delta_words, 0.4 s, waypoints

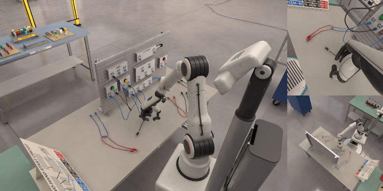R 60 1018 994, 18 97 -19, -97 20 13, 10, tips 24 44 155, 25 90 156, 9 62 105, -14 57 94, -30 55 84. Base. Camera 1093, 0 63 78, 100 -1 0

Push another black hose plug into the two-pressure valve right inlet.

R left 63 down 28 near 18 tipnear 18 cw 16 tipleft 15 close 1t500500500i500500500m500499500r500499499l500500500
